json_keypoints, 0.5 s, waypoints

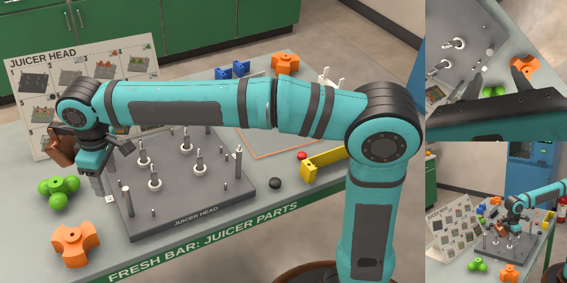R 442 494 160, 0 -1 -100, -80 60 0, 62. Base. Camera -253 559 884, 66 -32 -68, -45 -89 -1
{"arm": {"points": [441.8, 494.8, 280.5, 474.8, 469.2, 160.7, 409.2, 518.9, 160.3]}, "base": [0.0, 0.0, 0.000]}

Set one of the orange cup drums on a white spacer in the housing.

{"arm": {"points": [405.7, 604.9, 207.2, 438.3, 579.9, 87.2, 372.7, 629.7, 87.2]}}
